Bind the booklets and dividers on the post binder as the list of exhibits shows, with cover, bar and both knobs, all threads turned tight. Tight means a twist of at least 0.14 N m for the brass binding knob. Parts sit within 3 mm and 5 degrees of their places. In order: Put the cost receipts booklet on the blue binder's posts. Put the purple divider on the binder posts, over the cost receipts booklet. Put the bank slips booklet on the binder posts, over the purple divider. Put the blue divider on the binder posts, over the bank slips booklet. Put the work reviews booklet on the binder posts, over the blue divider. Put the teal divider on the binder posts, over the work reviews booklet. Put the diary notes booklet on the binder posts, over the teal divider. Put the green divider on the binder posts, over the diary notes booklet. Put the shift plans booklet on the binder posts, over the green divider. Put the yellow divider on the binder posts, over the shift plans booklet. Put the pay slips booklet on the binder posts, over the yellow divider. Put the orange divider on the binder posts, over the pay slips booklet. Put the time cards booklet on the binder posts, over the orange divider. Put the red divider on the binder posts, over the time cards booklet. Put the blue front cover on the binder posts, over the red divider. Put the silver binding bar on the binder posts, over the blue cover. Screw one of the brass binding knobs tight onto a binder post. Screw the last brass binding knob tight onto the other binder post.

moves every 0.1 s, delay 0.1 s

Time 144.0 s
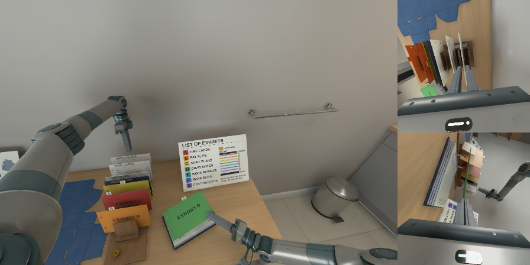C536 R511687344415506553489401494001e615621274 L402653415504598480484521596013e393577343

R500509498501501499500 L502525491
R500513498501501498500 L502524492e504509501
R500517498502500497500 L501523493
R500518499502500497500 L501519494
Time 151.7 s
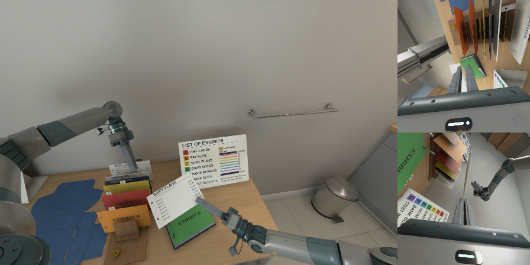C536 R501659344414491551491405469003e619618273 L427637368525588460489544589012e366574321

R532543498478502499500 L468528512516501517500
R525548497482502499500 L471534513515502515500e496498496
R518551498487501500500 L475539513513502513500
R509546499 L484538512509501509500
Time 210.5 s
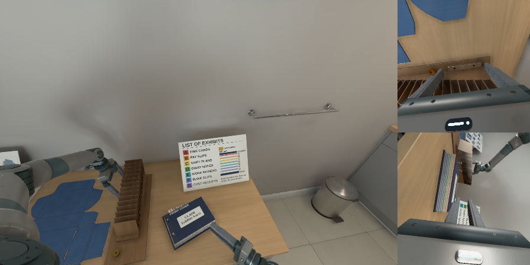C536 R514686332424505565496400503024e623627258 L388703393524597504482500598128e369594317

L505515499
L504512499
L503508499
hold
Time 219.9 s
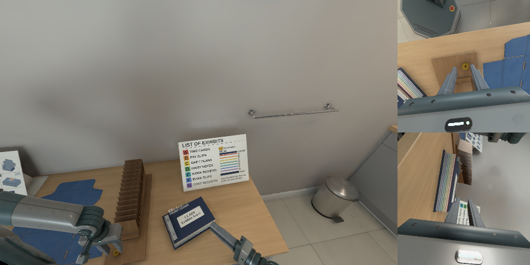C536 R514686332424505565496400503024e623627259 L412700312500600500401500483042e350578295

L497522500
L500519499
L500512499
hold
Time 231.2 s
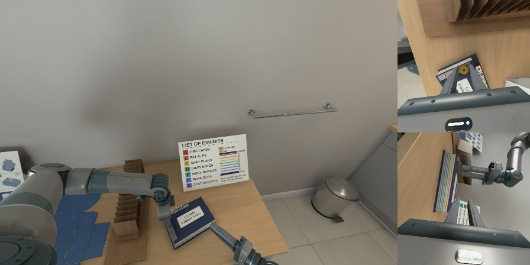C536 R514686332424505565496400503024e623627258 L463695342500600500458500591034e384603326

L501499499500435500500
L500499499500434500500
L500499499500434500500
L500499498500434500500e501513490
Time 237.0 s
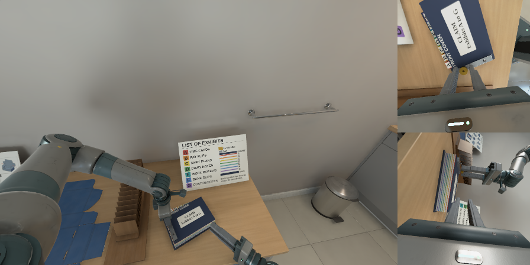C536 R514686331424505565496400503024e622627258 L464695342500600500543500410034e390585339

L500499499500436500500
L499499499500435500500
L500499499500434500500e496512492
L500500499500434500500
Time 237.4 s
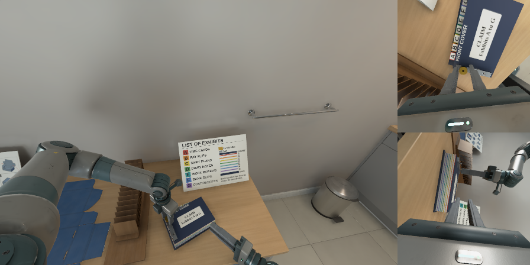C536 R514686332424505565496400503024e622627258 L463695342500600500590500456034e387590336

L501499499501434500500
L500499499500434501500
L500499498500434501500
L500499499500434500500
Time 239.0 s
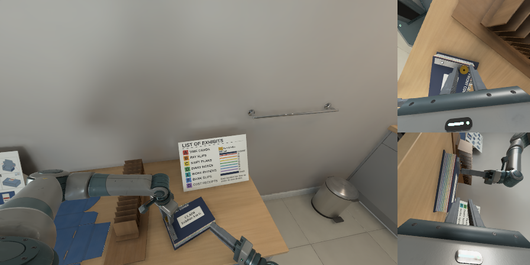C536 R514686332424505565496400503024e622627258 L464695342500600500410500544034e383608322

L500499499500434501500
L501499500500434500500
L500499499500434500500
L500499498500434500500
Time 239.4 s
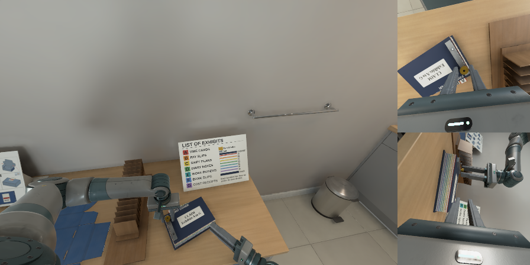C536 R514686332424505565496400503024e622627258 L464695342500600500406500467034e383613318

L500499498500438500500e503515488
L500499499501456500500
L500499499501477500500
hold
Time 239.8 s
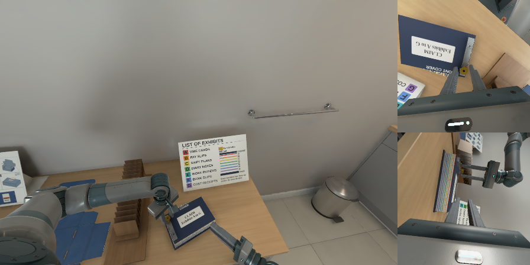C536 R514686332424505565496400503024e622627258 L463695342500600500445500416034e384617315

L501499499500499500483
hold
hold
hold
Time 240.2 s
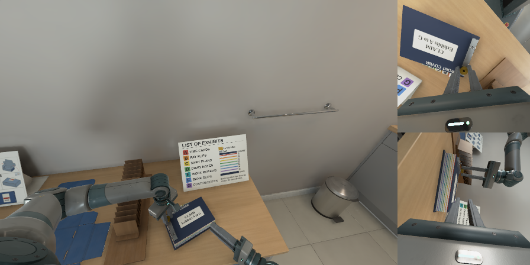C536 R514686332424505565496400503024e622627258 L463695342500600500448500415023e384617315

L501499499500504500500
L501499499500522500500
L501499499500543500500
L501499499500559500500
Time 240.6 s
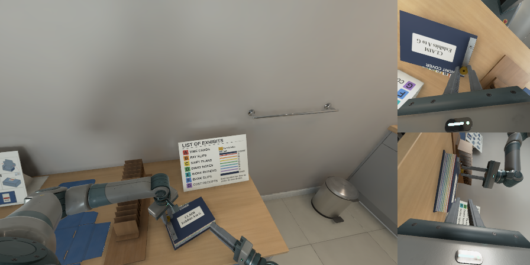C536 R514686332424505565496400503024e623627258 L464695342500600500431500428023e384616316

L501499499500565500500
L501499499500566500500e500482516
L501499499500566500500
L501499500500566500500
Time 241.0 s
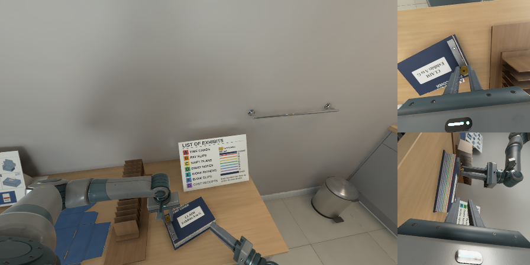C536 R514686332424505565496400503024e623627258 L463695342500600500400500496023e383610321

L501499500500567500500
L502499500500567500500
L502499500500567500500
L502499499500566499500
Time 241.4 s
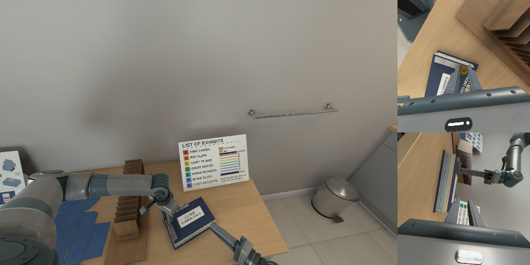C536 R514686332424505565496400503024e623627258 L463695342499600500434500576023e384605325

L502499499500566499500e503485512
L502499499500566499500
L503499499500567499500
L503499499500567499500
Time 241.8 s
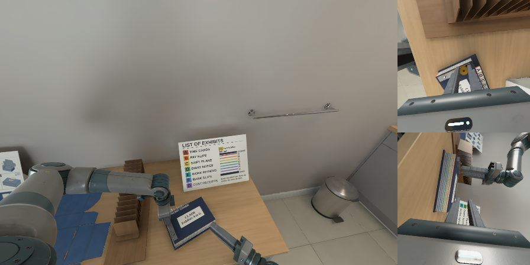C536 R514686332424505565496400503024e623627258 L463696342499600500497500600023e384601328

L503499499500567499500
L503499498500567499500
L503499498500566499500
L502499498500566499500e506486512
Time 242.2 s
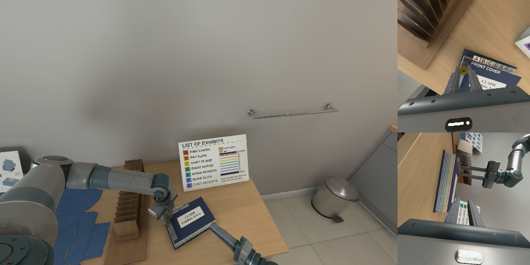C536 R514686332424505565496400503024e623627258 L463696342500600500569500572023e386597331

L502499498500566499500
L502499498500567500500
L502499498500567500500
L502499498500567500500
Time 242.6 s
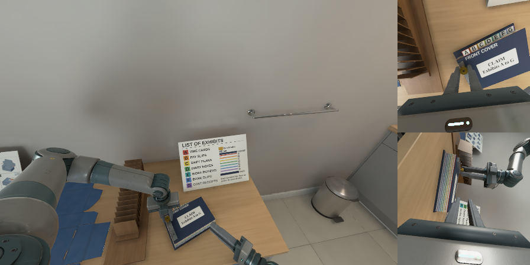C536 R514686332424505565496400503024e623627258 L463695342500600500600500502023e387592335

L502499498500567500500
L502499498500567500500
L501499498499566500500
L501498498499566500500e509484512
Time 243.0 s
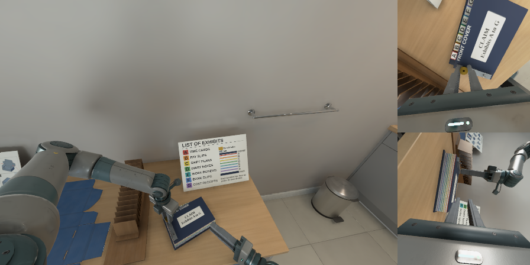C536 R514686332424505565496400503024e623627258 L463695342500600500571500430023e389588338

L501498498500562500500
L501498498500544500500
L501498498500523500500
hold
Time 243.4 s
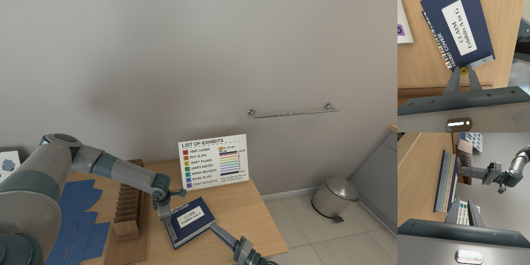C536 R514686331424505565496400503024e623627258 L463695342500600500522500402023e391584341

hold
hold
L501498498500500500511
hold
hold
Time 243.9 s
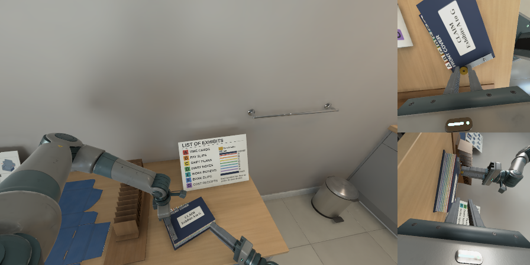C536 R514686331424505565496400503024e623627258 L464695342500600500520500402035e391584341

hold
L499500500500496500500
L499500500500478500500
L500499499500457500500
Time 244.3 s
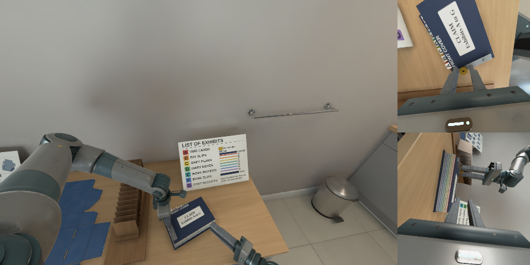C536 R514686332424505565496400503024e622627258 L463695342500600500523500403034e391584340

L500499498500442500500
L500499498500436500500
L500499499500435500500
L501499499500434500500
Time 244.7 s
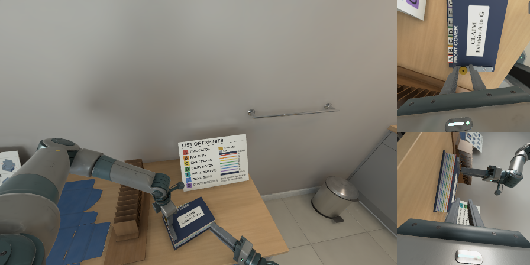C536 R514686332424505565496400503024e623627258 L463695342500600500584500445034e388589337

L500499499500434500500e498511493
L500499499501434500500
L500499499501434500500
L500499499500434500500
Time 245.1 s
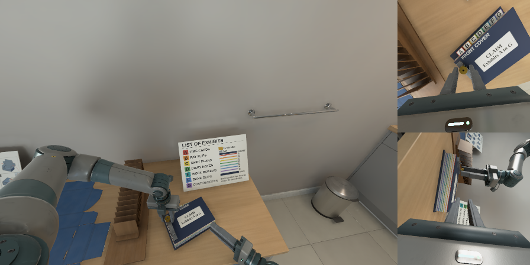C536 R514686332424505565496400503024e622627258 L463695342500600500599500511034e386593334

L501499499500435500500
L500499499500435501500
L501500499500435501500
L500499499500434500500
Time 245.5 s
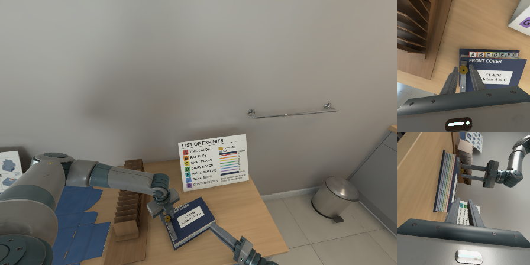C536 R514686332424505565496400503024e622627258 L463695342500600500555500584034e385597331

L500499499500434500500e499512492
L500499499500434500500
L501499499500434500500
L501499499500434500500
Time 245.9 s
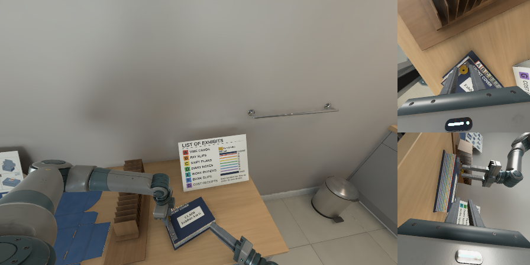C536 R514686332424505565496400503024e622627258 L463695342500600500489500599034e384602327

L500499499500434501500
L500499499500435501500e501513492
L500500499500435501500
L500500498501435500500
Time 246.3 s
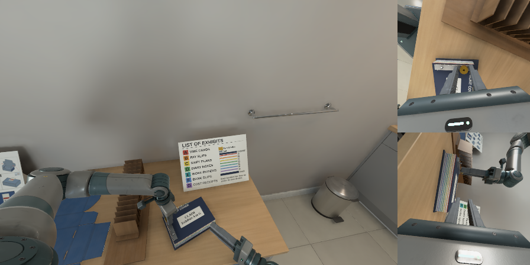C536 R514686332424505565496400503024e622627258 L463695342500600499422500562034e384606324

L501499498501434500500
L500499498500434500500
L500499499500434500500e502514490
L500499499500434500500
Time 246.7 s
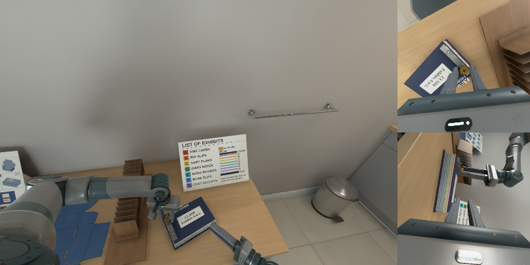C536 R514686332424505565496400503024e622627258 L463695342500600500401500489034e383611319

L501499499500434500500
L501499499500438500500
L500499499500456500500
hold
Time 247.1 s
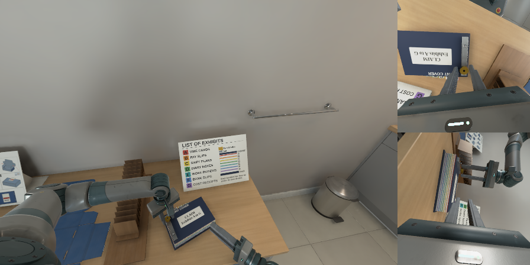C536 R514686332424505565496400503024e622627258 L463695342500600499436500423034e384617315

hold
L501499499501499500483
hold
hold
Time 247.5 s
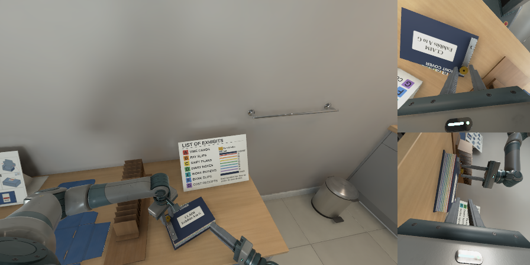C536 R514686332424505565496400503024e622627258 L463695342500600500445500416023e384617315

hold
L501499499500504500500
L501499499500522500500
L501499499500543500500
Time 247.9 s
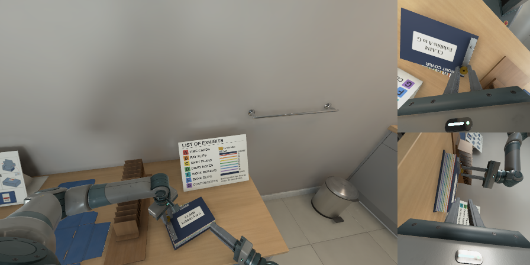C536 R514686332424505565496400503024e623627258 L463695342500600500440500420023e384617315

L501499499500559500500e500484515
L501499499500564500500
L501499499500566500500
L501499499500566500500
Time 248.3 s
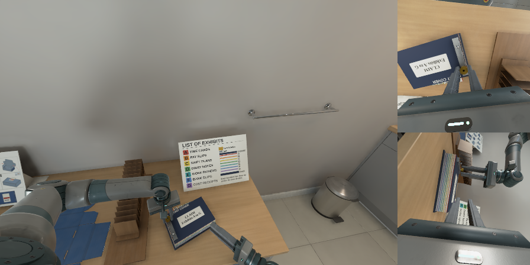C536 R514686332424505565496400503024e623627258 L463695342500600500402500480023e383611320

L501499499500566500500
L501499499500566500500e502484514
L501499499500566500500
L502499499500566500500
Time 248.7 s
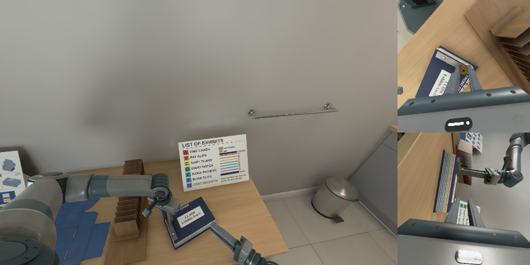C536 R514686332424505565496400503024e623627258 L463695342500600500422500563023e384606324

L502499499500566499500
L502499499500566499500
L502499499500567499500
L502499499500567500500e504486512
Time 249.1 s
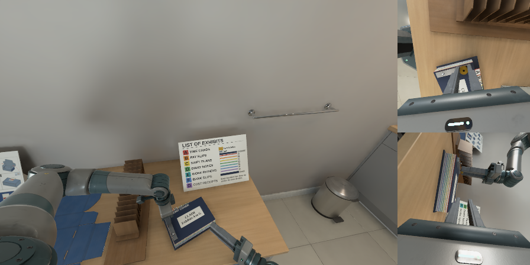C536 R514686332424505565496400503024e623627258 L463695342500600500480500598023e384602327

L502499499500566500500
L502499499500566500500
L502499499500566499500
L502499498500566499500
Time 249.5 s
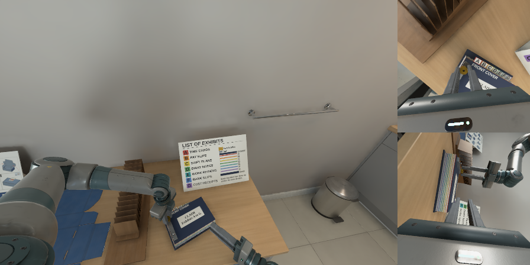C536 R514686332424505565496400503024e622627258 L463696342499600500555500583023e385597331

L502499498500566499500
L502499498500566500500e506486512
L502499498500567500500
L502499498500567500500
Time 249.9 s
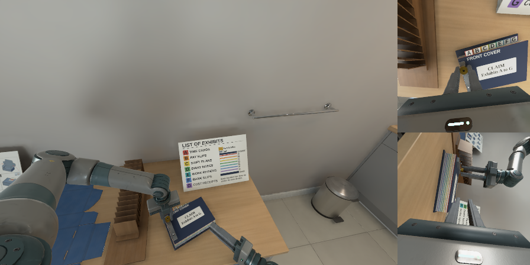C536 R514686332424505565496400503024e623627258 L463695342500600500598500520023e387593334

L502499498500566500500
L502499498500566500500
L501499498499566500500
L501499498499566500500
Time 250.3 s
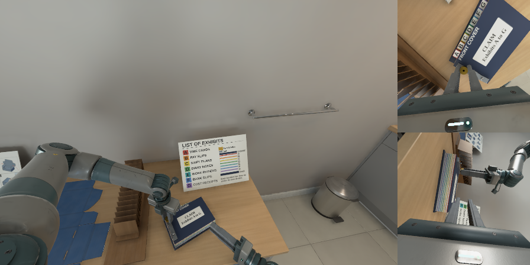C536 R514686332424505565496400503024e623627258 L463695342500600500583500445023e388589337

L501499498500566500500
L501498498500563500500e509485511
L501498498500544500500
L501498498500523500500
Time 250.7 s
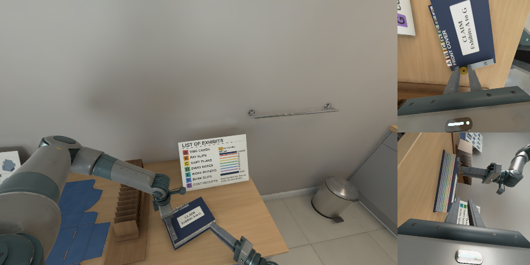C536 R514686332424505565496400503024e622627258 L463696342500600500523500403023e391584340

hold
hold
hold
L501498498500500500511
hold
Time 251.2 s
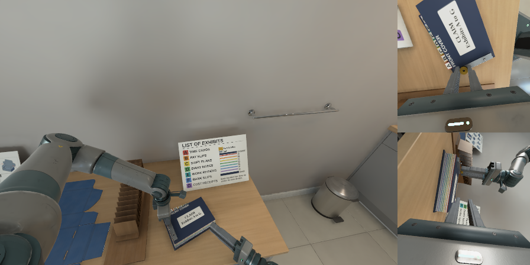C536 R514686331424505565496400503024e622627258 L463696342500600500520500402023e391584341

hold
hold
L500500500500496500500
L500500500500478500500
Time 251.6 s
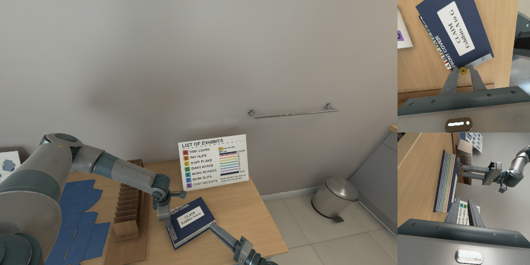C536 R514686332424505565496400503024e622627258 L464695342500600500520500402034e391584341

L500499499500457500500
L500499499500442500500
L500499498500436500500
L500499499500435500500
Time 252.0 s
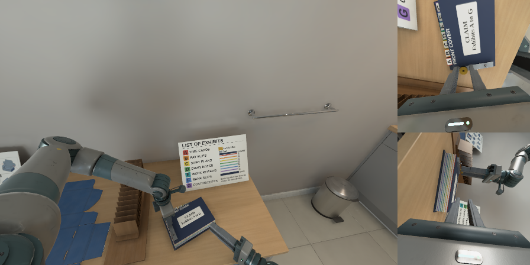C536 R514686332424505565496400503024e622627258 L464695342500600500564500423034e389588338

L500499499500434500500
L500499499500434500500e496511493
L500499499500434500500
L500499499501434500500
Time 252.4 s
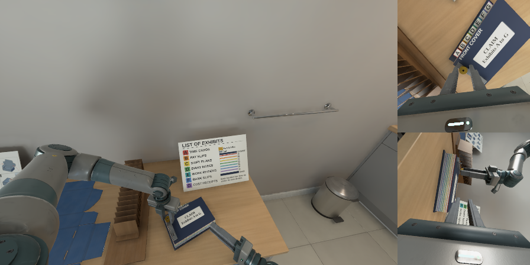C536 R514686332424505565496400503024e622627258 L464695342500600500600500500034e387591335

L500499499500435501500
L501499499500435500500
L500499499500435500500
L500500499501434500500
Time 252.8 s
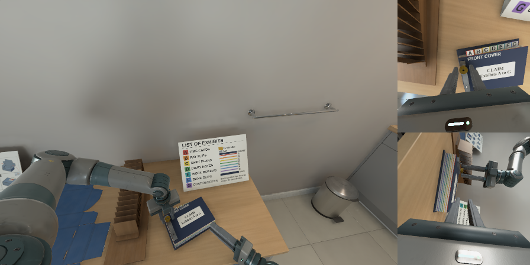C536 R514686332424505565496400503024e623627258 L464695342500600499577500563034e385596331

L500500499500434501500
L501499499500434501500e500512493
L501499499500434500500
L501499499500434500500
